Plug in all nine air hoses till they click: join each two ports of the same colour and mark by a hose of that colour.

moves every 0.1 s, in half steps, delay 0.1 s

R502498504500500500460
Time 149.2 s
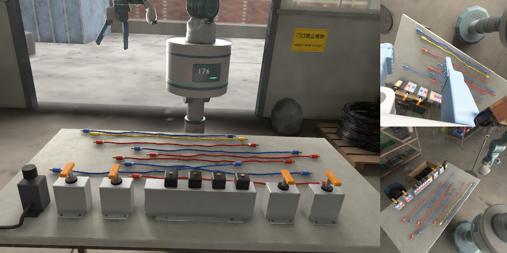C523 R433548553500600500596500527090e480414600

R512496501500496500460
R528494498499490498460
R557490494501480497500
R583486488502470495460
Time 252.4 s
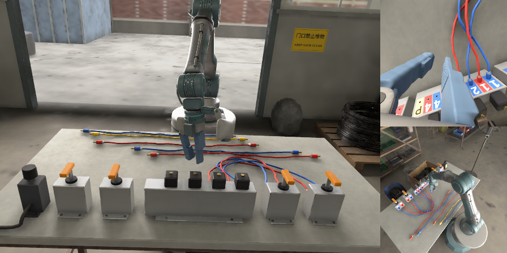C523 R509623464514599490576483438022e514505550

R428500573497540497500
R428500573497540497500
R428502573495542498500
R430504574495542498500
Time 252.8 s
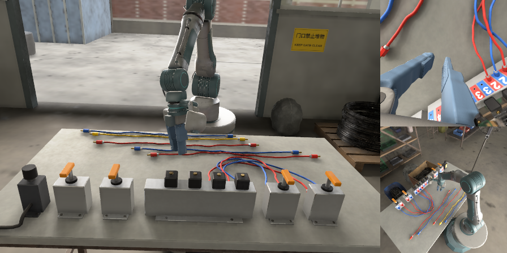C523 R494623478513598482555478420022e510500562

R430510574495542498500
R430522572496540500500
R433532570496538500500
R449532557496532500500
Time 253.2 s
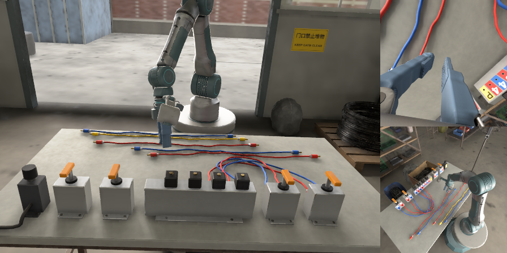C523 R480627492508597475530474408022e506498569

R466526540498522501500
R483514521
R494504507501504502500
hold
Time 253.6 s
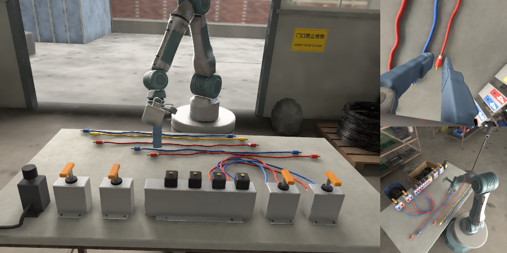C523 R473632499505596473517472405022e504498570

hold
hold
hold
hold
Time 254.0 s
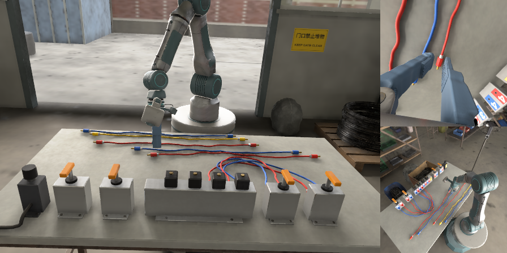C523 R473632499505596473517472405022e504498570

R503498501
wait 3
R503510497
R503524492500502500500
R503534488
R501536488
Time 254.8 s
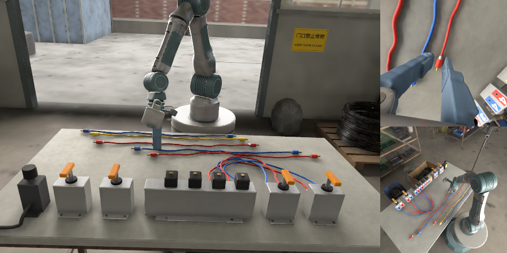C523 R474635497505596473516473405022e502500566

R503532492
R504526494
hold
R504508498
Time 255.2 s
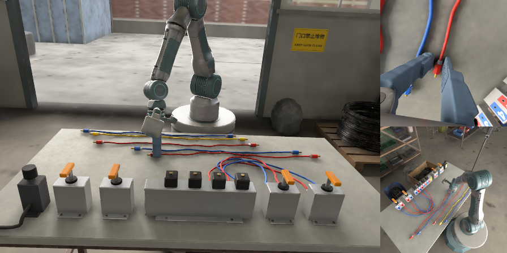C523 R474640496504596473516473405022e500502562

R504508498498500501496
hold
R504508498497500499500
R503506497
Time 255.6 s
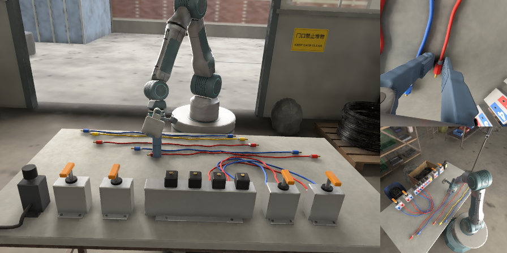C523 R474641496504596474516474405017e500502562

R503504497497500499491
R503504497497500499491
R503504497498502501493
R502504499498502501493
